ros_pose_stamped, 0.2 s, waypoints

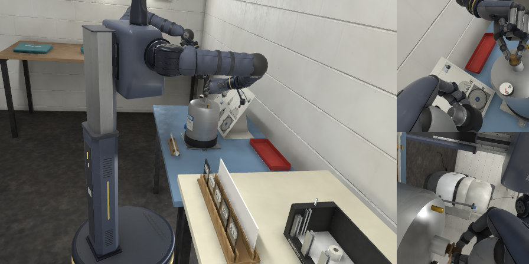R 455 31 1005, 4 87 -50, -100 4 0, 0, tips 16 36 125, 17 56 126, 7 44 66, -10 41 59, -21 40 53. L 519 186 1057, 0 0 -100, -57 82 0, 34, tips 15 -22 124, 24 -71 125, 6 -71 125, -10 -42 56, -22 -42 51. Base. Camera -510 -1206 1502, 55 72 -42, 82 -56 10
right_pose: {position: {x: 0.4551, y: 0.0310, z: 1.0050}, orientation: {x: -0.598, y: 0.626, z: 0.346, w: 0.361}}
right_gripper: {position: 0.0000}
right_thumb: {thumb_x: 0.0158, thumb_y: 0.0359, thumb_z: 0.1246}
right_index: {index_x: 0.0170, index_y: 0.0563, index_z: 0.1257}
right_middle: {middle_x: 0.0067, middle_y: 0.0440, middle_z: 0.0662}
right_ring: {ring_x: -0.0098, ring_y: 0.0409, ring_z: 0.0586}
right_little: {little_x: -0.0213, little_y: 0.0400, little_z: 0.0533}
left_pose: {position: {x: 0.5187, y: 0.1860, z: 1.0572}, orientation: {x: 0.301, y: -0.954, z: 0.000, w: 0.001}}
left_gripper: {position: 0.0341}
left_thumb: {thumb_x: 0.0150, thumb_y: -0.0215, thumb_z: 0.1241}
left_index: {index_x: 0.0239, index_y: -0.0708, index_z: 0.1252}
left_middle: {middle_x: 0.0065, middle_y: -0.0705, middle_z: 0.1251}
left_ring: {ring_x: -0.0104, ring_y: -0.0425, ring_z: 0.0561}
left_little: {little_x: -0.0221, little_y: -0.0422, little_z: 0.0507}
base: {forward: 0.0000, left: 0.0000, turn_left: 0.000}

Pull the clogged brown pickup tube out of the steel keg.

right_pose: {position: {x: 0.4553, y: 0.0311, z: 1.0338}, orientation: {x: -0.599, y: 0.625, z: 0.346, w: 0.362}}
right_thumb: {thumb_x: 0.0168, thumb_y: 0.0489, thumb_z: 0.1196}
right_index: {index_x: 0.0180, index_y: 0.0433, index_z: 0.1207}
right_middle: {middle_x: 0.0067, middle_y: 0.0440, middle_z: 0.0632}
right_ring: {ring_x: -0.0097, ring_y: 0.0414, ring_z: 0.0564}
right_little: {little_x: -0.0212, little_y: 0.0408, little_z: 0.0520}
left_pose: {position: {x: 0.5180, y: 0.1863, z: 1.0578}, orientation: {x: 0.301, y: -0.954, z: 0.000, w: 0.000}}
left_gripper: {position: 0.0196}
left_thumb: {thumb_x: 0.0163, thumb_y: -0.0445, thumb_z: 0.1182}
left_index: {index_x: 0.0220, index_y: -0.0585, index_z: 0.1223}
left_middle: {middle_x: 0.0060, middle_y: -0.0597, middle_z: 0.1209}
left_ring: {ring_x: -0.0106, ring_y: -0.0427, ring_z: 0.0559}
left_little: {little_x: -0.0217, little_y: -0.0422, little_z: 0.0505}
